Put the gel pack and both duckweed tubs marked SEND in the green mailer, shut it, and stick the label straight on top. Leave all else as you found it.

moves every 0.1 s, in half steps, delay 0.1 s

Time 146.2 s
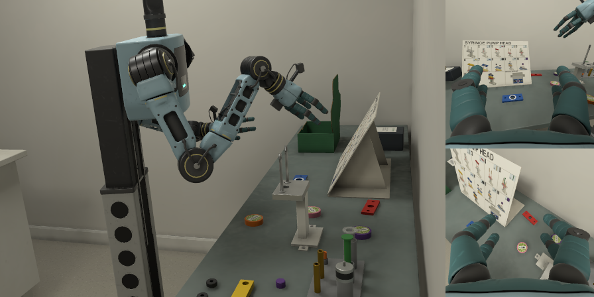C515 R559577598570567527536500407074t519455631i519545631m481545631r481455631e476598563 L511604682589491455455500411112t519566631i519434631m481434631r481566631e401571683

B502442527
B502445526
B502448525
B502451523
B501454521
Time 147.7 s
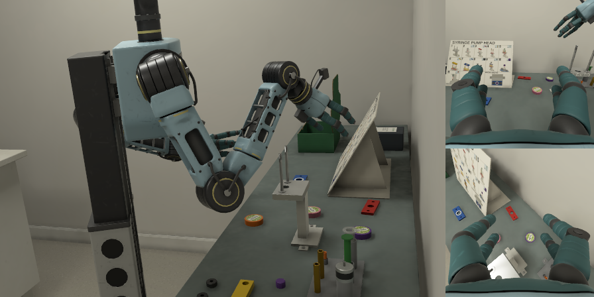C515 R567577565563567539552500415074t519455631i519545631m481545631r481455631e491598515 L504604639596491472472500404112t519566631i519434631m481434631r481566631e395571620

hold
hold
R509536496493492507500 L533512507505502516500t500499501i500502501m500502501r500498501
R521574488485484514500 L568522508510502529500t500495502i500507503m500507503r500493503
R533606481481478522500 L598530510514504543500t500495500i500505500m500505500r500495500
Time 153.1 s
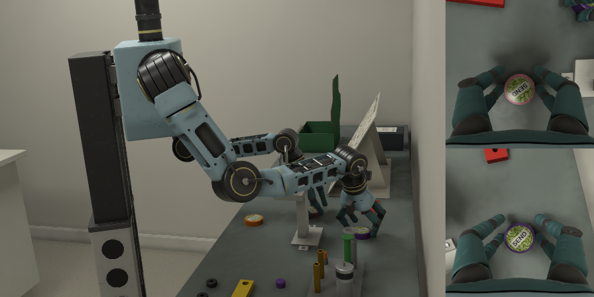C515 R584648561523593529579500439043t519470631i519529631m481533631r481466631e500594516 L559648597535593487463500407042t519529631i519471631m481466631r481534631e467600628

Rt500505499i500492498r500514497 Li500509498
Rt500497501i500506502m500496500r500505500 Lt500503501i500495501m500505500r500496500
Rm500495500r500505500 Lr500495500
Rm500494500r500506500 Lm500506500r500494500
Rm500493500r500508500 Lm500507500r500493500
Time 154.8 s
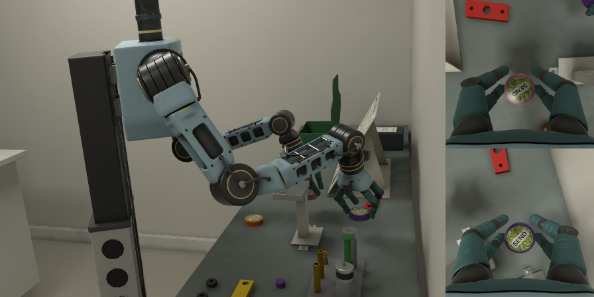C515 R581628556526592530577499436027t519477630i519520629m481533632r481467631e498594509 L557629597535593486462500408027t519523630i519479630m481467632r481533631e468600628

R482374426511524491500t500503499i500495499m500486497r500514497 L511364483500514500500t500498499i500505498m500514497r500486497e574476511
R482374421509526489500t500499500i500501500m500489498r500511498 L512368482501514502500t500498499i500503499m500515497r500485497e583470513
R483372420509526489500t500501499i500498499m500486497r500514497 L508400487i500503499e565474508
R480372419509526489500t500499500i500502500m500489498r500511498
R480370419509528489500t500501500i500498500m500486497r500514497 L501474497500504500500r500485497
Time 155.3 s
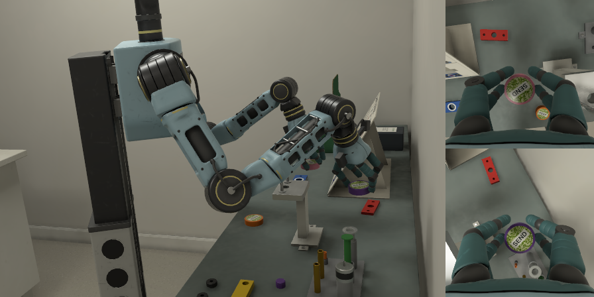C515 R578604541538587531565499424022t519479629i519517628m481533631r481467631e495593501 L559608594533593484455501411020t519520629i519484628m481467631r481533631e480596630

R480370419509528489500t500499501i500502501m500489498r500511498
R482372418509528489500t500501500i500498500m500486497r500514497e516470449
R483378423509526489500t500502500i500498499m500485497r500515497e516456427
R487410444e513460432
R491446468504510495500e507472457
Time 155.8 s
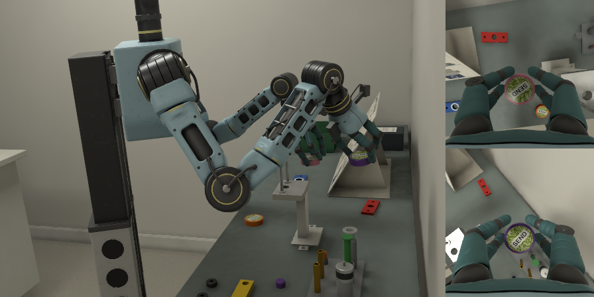C515 R576581526549582529551500414019t519480629i519516628m481533631r481467631e496588491 L559607594533593483454501411019t519520629i519484628m481467631r481533631e481595630

hold
hold
hold
hold
hold
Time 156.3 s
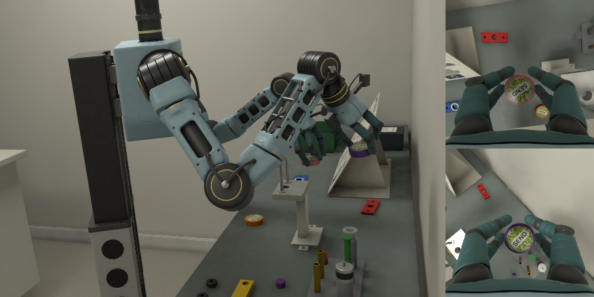C515 R575578524550582528549500413018t519481629i519515628m481533631r481467631e497587489 L559607594533593483454501411019t519520629i519484628m481467631r481533631e481595630

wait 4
Le508498516
hold
hold
Le506498513
hold
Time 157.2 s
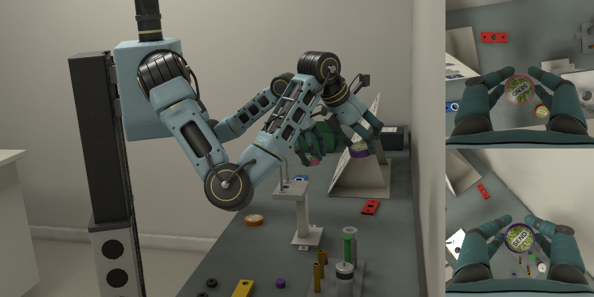C515 R575578524550582528549500413018t519481629i519515628m481533631r481467631e497587489 L559607594533593483454501411019t519520629i519485628m481467631r481533631e482595632

hold
hold
hold
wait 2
B500502500
B500503499
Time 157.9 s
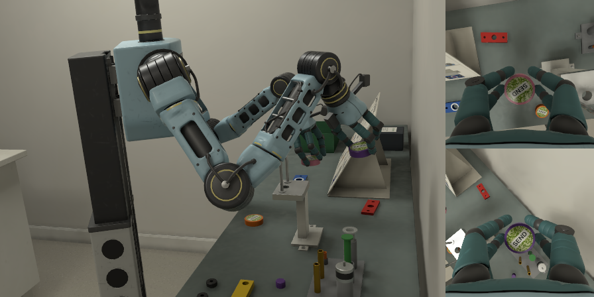C515 R575578524550582528549500413018t519481629i519515628m481533631r481467631e497587489 L559607594533593483454501411019t519520629i519485628m481467631r481533631e482595633

B500504499
B500505498
B500507498
B500508498
B501509498
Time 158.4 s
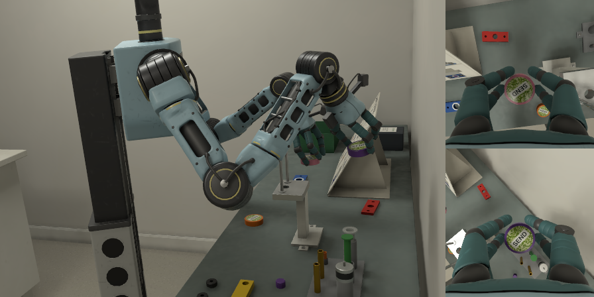C515 R575578526550582528549500413018t519481629i519515628m481533631r481467631e496587492 L559607596533593483454501411019t519520629i519485628m481467631r481533631e482595636

B501509498
B500510498
B500510498
B500511497
B501511497
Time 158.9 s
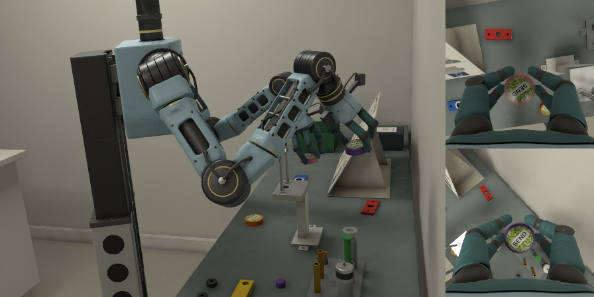C515 R574578530551582528548500412018t519481629i519515628m481533631r481467631e495587496 L559607600533593483453501412019t519520629i519485628m481467631r481533631e482595641

B500511497
B500511497
B500511497
B501511497
B501510497
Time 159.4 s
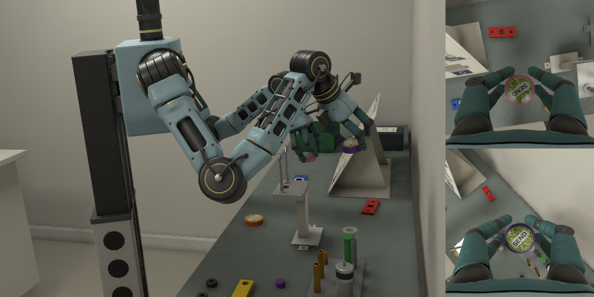C515 R573578534551582527547500412018t519481629i519515628m481533631r481467631e493587501 L558607605533593483452501412019t519520629i519485628m481467631r481533631e482595646

B500510497
B500509498
B500509498
L497498502 B500508498
B500507498
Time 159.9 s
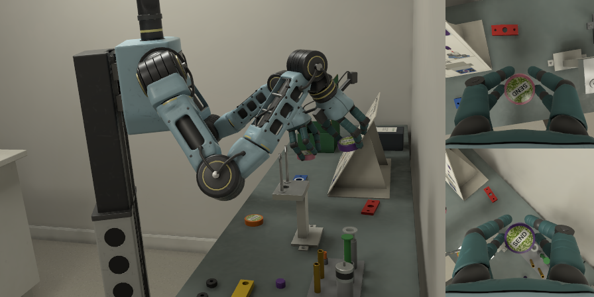C515 R572578538551582527547500411018t519481629i519515628m481533631r481467631e492587506 L558607608533593482451501413019t519520629i519485628m481467631r481533631e482595650

B501505498
B501504499
B500504499
hold
hold
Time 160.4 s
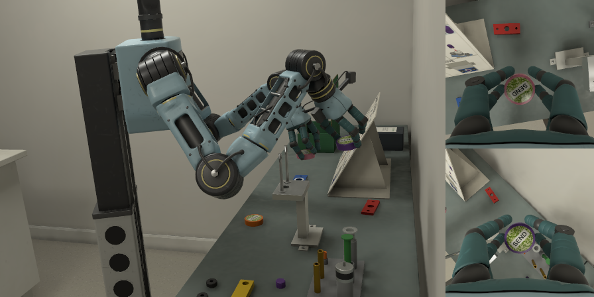C515 R572578540551582526546500411018t519481629i519515628m481533631r481467631e491587508 L558607610533593482451501413019t519520629i519485628m481467631r481533631e482595652

B500502500
B500506498
B501512497
B501518495
B501524494
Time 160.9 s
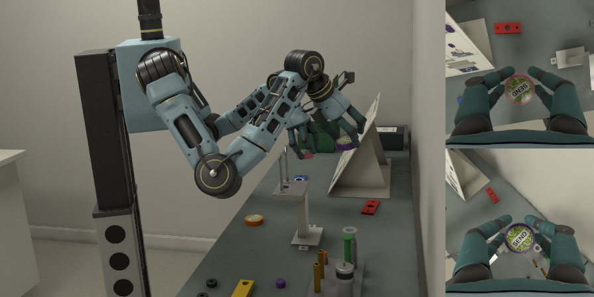C515 R571578542551582526546500411018t519481629i519515628m481533631r481467631e491587512 L558607612533593482450501413019t519520629i519485628m481467631r481533631e483595656

B501529492
B501534491
B501540490
B502545489
B502549487
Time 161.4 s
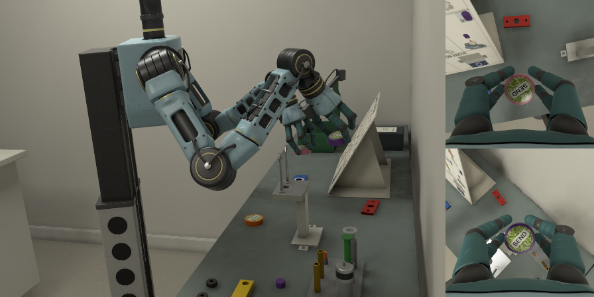C515 R568578555552582525543500410018t519481629i519515628m481533631r481467631e487587529 L557607626532593481448501415019t519520629i519485628m481467631r481533631e483595673

B502553486
B502558485
B503562484
B503565483
B503568482
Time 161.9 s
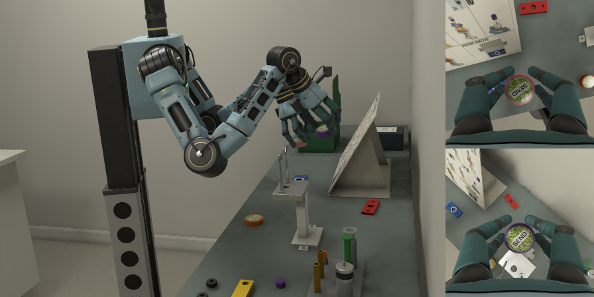C515 R564578578554582522538500407018t519481629i519515628m481533631r481467631e482587556 L557607649531593479443501418019t519520629i519485628m481467631r481533631e486595701

B503571482
B504573481
B504575480
B504576480
B503577480
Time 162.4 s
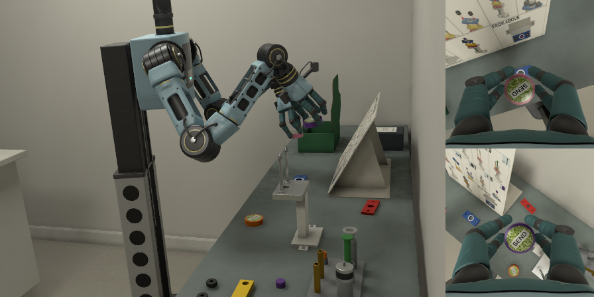C515 R562578607555582518531500405018t519481629i519515628m481533631r481467631e477587591 L560607678529593477438501422019t519520629i519485628m481467631r481533631e492595735

B504578480
B504579479
B504578480
R499498503 B503577480
B503576480
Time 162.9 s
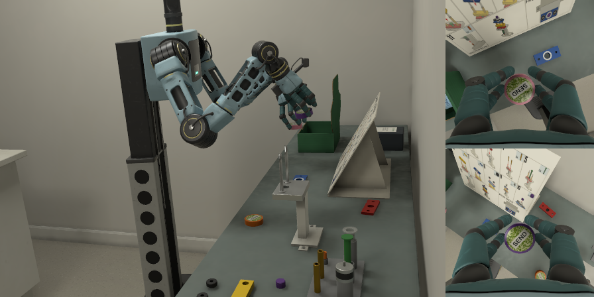C515 R561578638556582514525500403018t519481629i519515628m481533631r481467631e476587629 L564607710528593475432501427019t519520629i519485628m481467631r481533631e501595771

B504575480
B504572481
B503570482
B503567483
B503564483
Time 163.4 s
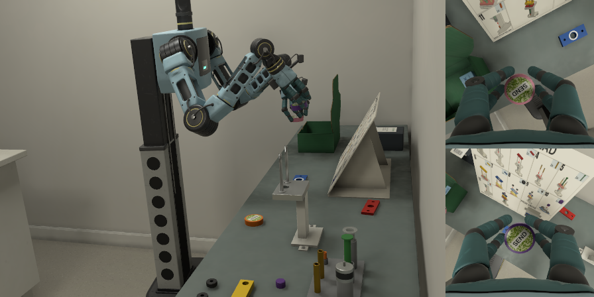C515 R562578667557582510518500402018t519481629i519515628m481533631r481467631e476587663 L570607739526593473427500431019t519520629i519485628m481467631r481533631e511595804

B503560484
B502557485
B502553487
B502548488
B502543489
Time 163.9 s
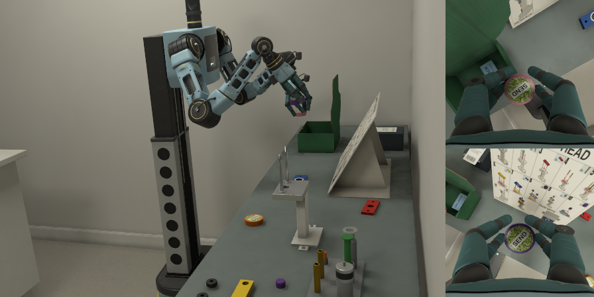C515 R565578691557582507512500401018t519481629i519515628m481533631r481467631e479587690 L576607761524593472424500435019t519520629i519485628m481467631r481533631e521595828

B502538490
B501533491
B501527492
B500522494
B500516496
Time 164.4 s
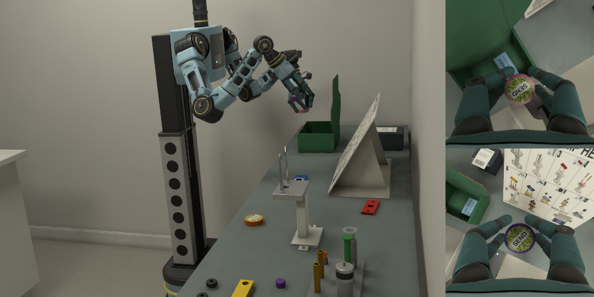C515 R567578704557582505509500400018t519481629i519515628m481533631r481467631e480587705 L581607774523593471422500438019t519520629i519485628m481467631r481533631e527595842

B500510498
B501505499
hold
hold
hold
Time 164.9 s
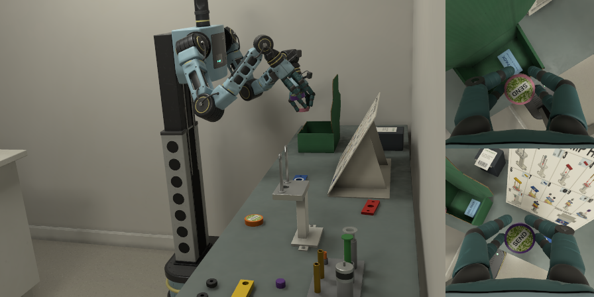C515 R567578707557582505509500400018t519481629i519515628m481533631r481467631e481587708 L582607777523593471421501438019t519520629i519485628m481467631r481533631e528595845

hold
hold
hold
hold
hold
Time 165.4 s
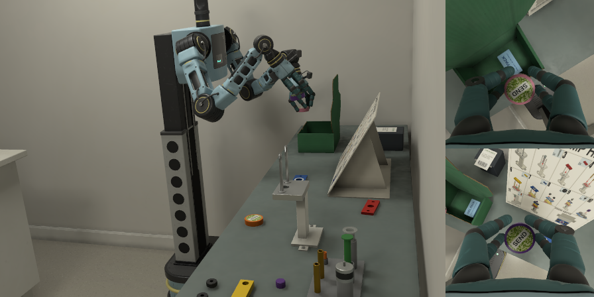C515 R567578707558582505509500400018t519481629i519515628m481533631r481467631e481587708 L582607777523593471421501438019t519520629i519485628m481467631r481533631e528595844

hold
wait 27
L527518530500512500500
L555538557500526500500t500503501i500496501m500511498r500489498
L578556578500536500500t500504501i500494501m500509498r500491498
L584564584498538501500t500506501i500490502m500506499r500494499
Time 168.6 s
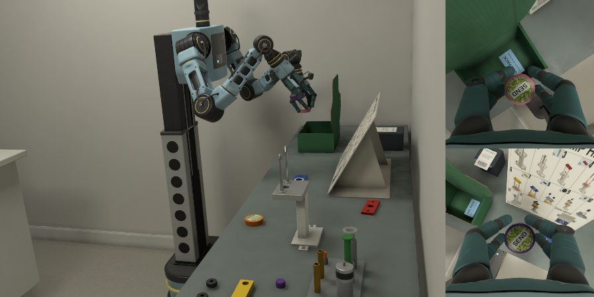C515 R567578706558582505509500400018t519481629i519515628m481533631r481467631e481587708 L586610781521593470417501444022t519521629i519483628m481467631r481533631e530595849

L575572570500532500500t500507502i500489503m500504500r500496500
L560580551499524498500t500505501i500492502
L541590523499516498500i500495501m500506500r500495500
L527598504m500507499r500494499
L516600492r500493499
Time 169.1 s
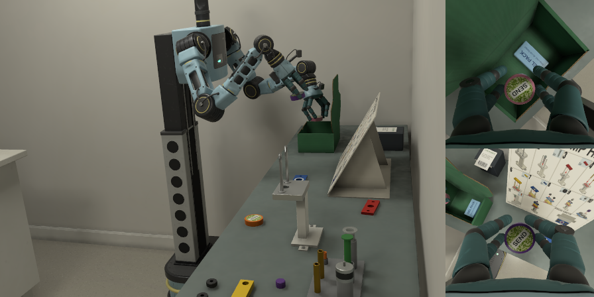C515 R567578707558582505509500400018t519481629i519515628m481533631r481467631e481587708 L599625791515593466408500461041t519529631i519472631m481467632r481533632e533595856

L508598487m500508499r500492499
L503588486m500509499r500491499
L502578489
L500560493m500510498r500490498
L499544496t500507500i500493500m500503499r500496499
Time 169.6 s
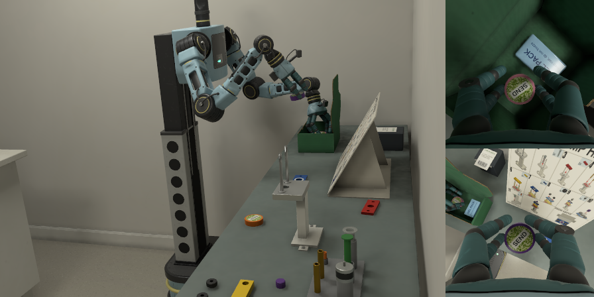C515 R567578707558582505509500400018t519481629i519515628m481533631r481467631e481587708 L601643789514593466408500462041t519529631i519471631m481467632r481533632e532595854

Lt500511500i500489500m500498499r500501499
L497512499t500510500m500497499r500503499
Lm500497499r500504499
Lm500496500r500504500
Lm500496500r500504500
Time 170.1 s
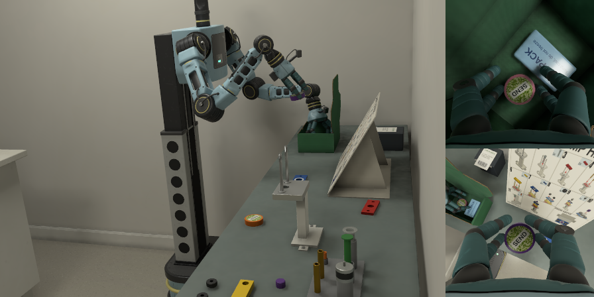C515 R567578707558582505509500400018t519481629i519515628m481533631r481467631e481587708 L601647788515593466408500462062t519539631i519461631m481464631r481536630e532595854

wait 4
Lt500501500
hold
hold
hold
R511518538499502503500t500497500i500504501m500489498r500511498e500494493 L499484503
R524538573500506507500t500495501i500507502m500493499r500507499e510498501 L498466504
R535556604499508510500i500506502m500492499r500508499 L497436509
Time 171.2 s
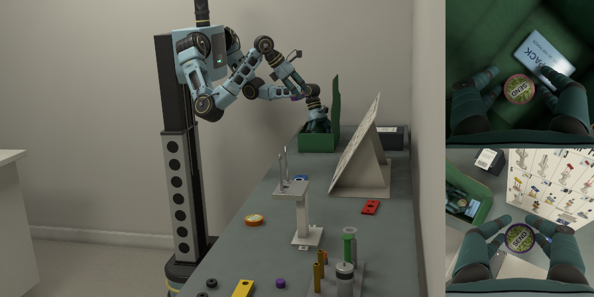C515 R569580710556582504508500400024t519478630i519518629m481533631r481467631e481586707 L601646788515593466408500462064t519540631i519461631m481461631r481539631e532595854

R541562617499510510500m500493499r500507499 L493414514
R541566621499510510500m500492499r500508499 L488394522
R543564623501510509500r500507499 L482388531500502500500t500499500i500501500m500501500r500499500
R543564623502510511500r500508499 L464400548500510500500t500496500i500506500m500507500r500493500
R543564623502510511500i500501500r500507499 L450420566501522502500t500495500i500505500m500505500r500495500e492506558
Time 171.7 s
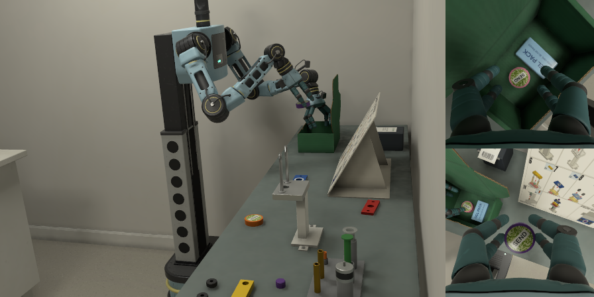C515 R577593732550586501501500400029t519476630i519521630m481534631r481467631e489590716 L599627792515593465407501462061t519539631i519462631m481462631r481538631e532595857

R543564623500508512500i500501500r500508499 L453436586501534502500t500495500i500505500m500505500r500495500
R541564624499508510500t500497501i500506501m500493500r500506500 L470442599501542502500t500490500i500505500m500505500r500495500
R541564621499508510500m500492500r500507500 L507436601501544502500t500495500i500505500m500505500r500495500
R541566621499510510500t500496501i500505501 L539428596501546502500t500495500i500505500m500505500r500495500
R542566618501510509500m500491499r500509499e549494578 L572420577501546502500t500495500i500505500m500505500r500495500e591434540
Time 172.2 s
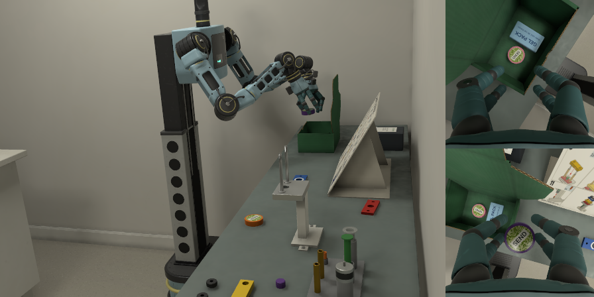C515 R586606755543590497494500400037t519473631i519527631m481533632r481466632e499591730 L596615810506593463401501486045t519530631i519469631m481470631r481530631e534594870

R541568617501510509500t500498500i500502501e549488578 L595416557500548500500i500505500m500505500r500496500e611412530
R540570605501508509500i500502500m500490498r500510498 L612414536500548500500t500495500i500505500m500504500r500496500e621392509
R537576588501508509500r500511498 L622414522500548500500t500495500i500505500m500505500r500496500e622374489
R532586563m500489498r500512498 L628414512500546500500t500495500i500505500m500504500r500496500e616358462
R527594537m500488498r500512498 L624418507499544498500t500496500i500505500m500504500r500496500
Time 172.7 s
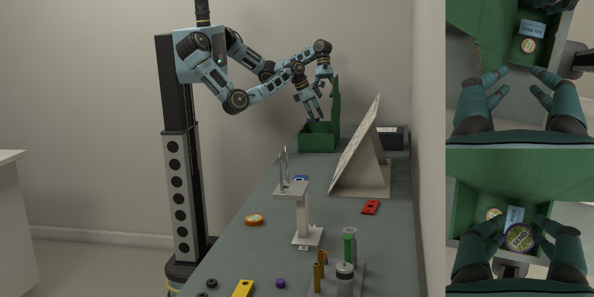C515 R594620775537593495488499401042t519471631i519529631m481533632r481467632e507589743 L617600817493593464402499518029t519522631i519476631m481476631r481525631e556574871

R523596516m500487498r500513498 L590436503499532498500t500497500i500505500m500504500r500496500
R517594503r500514498 Li500503500m500504500r500496500
R513586498m500486497r500515497 Lt500497499i500505498m500504499r500496499
R508574497m500485497 Lt500499500i500501500m500501500r500498500
R505558497m500484497r500516497 Lt500501500
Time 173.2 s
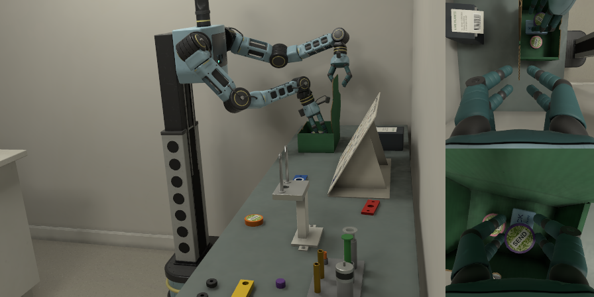C515 R598638777537593495488499401042t519471631i519529631m481533632r481467632e508589748 L628592818488593464405500532020t519518631i519482630m481481630r481519630e565559864

R502542496t500493500i500507500m500491498r500509498 Lm500500501
R501526497t500489500i500511500m500496498r500504499 Lt500501500
Rm500497498r500503499 L496498498
Rm500498499r500502499
Rm500499499r500501499
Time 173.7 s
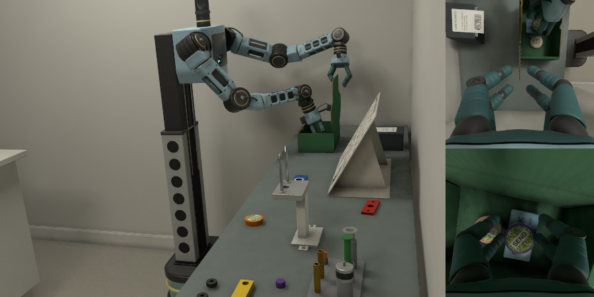C515 R599644777537593495488500401062t519461631i519539631m481534630r481466631e508589749 L628592818488593464405500532022t519519631i519481631m481481631r481519631e565559864

Rm500500499r500500499
Rm500501500r500499500
R496498498m500502501r500498500
Rm500503501r500497500
Rm500504501r500496500
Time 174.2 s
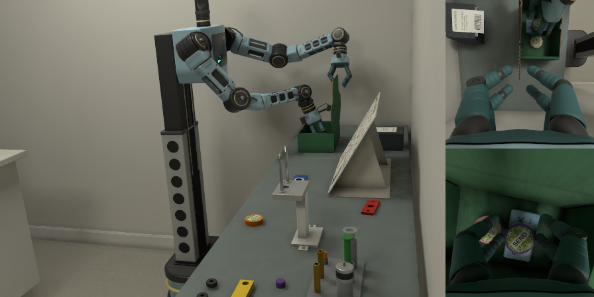C515 R599644777537593495488500401063t519460631i519540631m481536631r481464631e508589748 L628592818488593464405500532022t519519631i519481631m481481631r481519631e565559864

Rr500496500
hold
hold
Rm500501500
hold
L496498498
R498500497 L495498496
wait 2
Rr500500501
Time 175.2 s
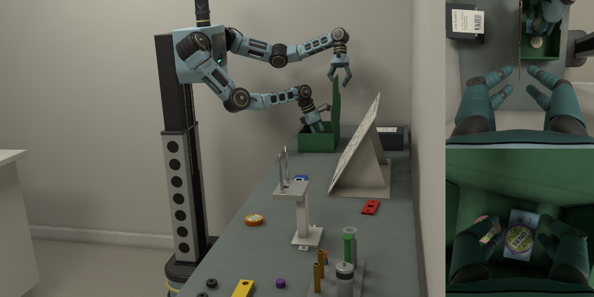C515 R599644776537593495488500401063t519460631i519540631m481540631r481460630e508589748 L628592817488593464405500532022t519519631i519481631m481481631r481519631e565559864

Rr500500501
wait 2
R497484499
R496468498
R492444498
R487424499e503498483
R482404498
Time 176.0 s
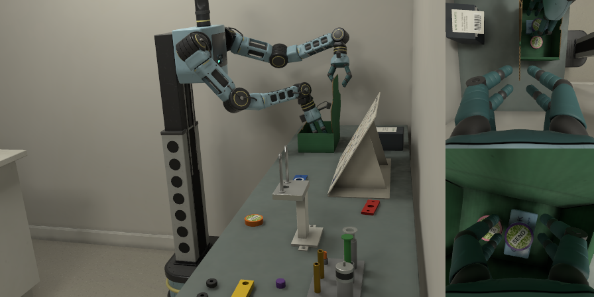C515 R598639776537593496488500401063t519460631i519540631m481540631r481460631e507589747 L628592817488593464405500532022t519519631i519481631m481481631r481519631e565559864

R477392494500498500500t500503500i500497500m500497500r500504500 L494498499
R473384484500486500500i500494500m500495500r500505500
R472384473498472501500t500504500i500495500r500504500
R472386461499460503500t500505500i500495500m500495500r500505500
R472390454498452504500t500505500i500495500m500495500r500505500
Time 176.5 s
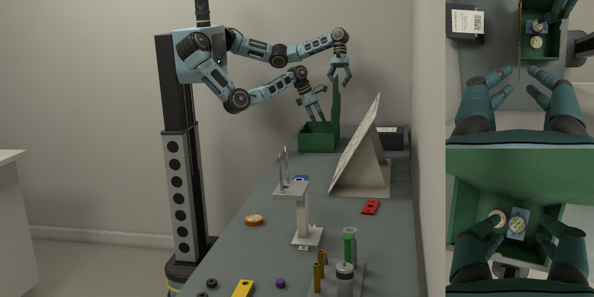C515 R594618774538593498496500400055t519464631i519535631m481536631r481464631e508589741 L628592817488593464405500532022t519519631i519481631m481481631r481519631e565560864

R474396450499448503500t500505500i500495500m500495500r500505500e515474442
R480404448498448501500t500505500i500495500m500495500r500505500e518470443
R486416447498448501500t500505500i500495500m500495500r500506500
R492430448499448503500t500505500i500495500m500495500r500506500
R499442448499448503500t500505500i500495500m500495500r500506500
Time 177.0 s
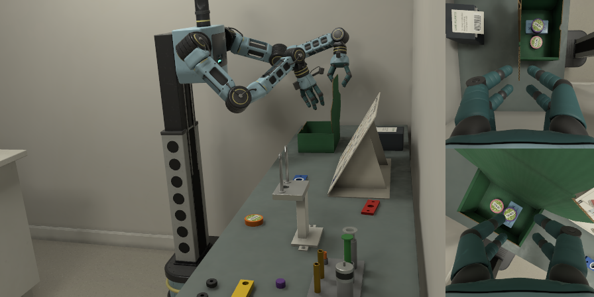C515 R590600765535593509528499404041t519472631i519528631m481529631r481471632e510584731 L628592817488593464405500532022t519519631i519481631m481481631r481519631e565560864

R506454448499448503500t500503499m500496499r500504499
R511464447498448501500t500505499i500493499m500492498r500508498
R515474447498448501500t500502499i500498499m500497499r500503499
R519482449498448501500t500504500i500494499m500494499r500506499
R522488450498448501500t500501500i500499500m500500501r500501500
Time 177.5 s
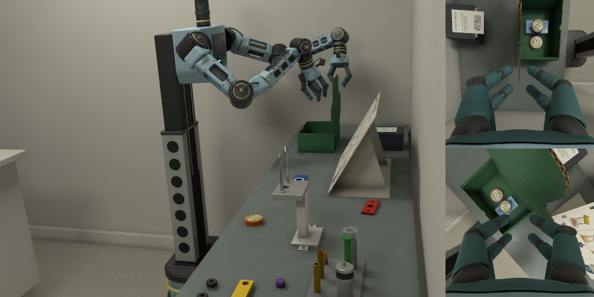C515 R592592755529594520560499420028t519478630i519522630m481522630r481479630e513578724 L628592817488593464405500532022t519519631i519481631m481481631r481519631e565560864

R525494450498450501500t500503499i500494499m500495499r500505499
R526496449498450501500t500501500i500499500m500499500r500501500
R526498449498450501500t500503500i500495499m500495499r500505499
R526500449498450501500t500499501i500500501m500500501r500500501
R526500449498448501500t500502499i500495499m500496499r500504499
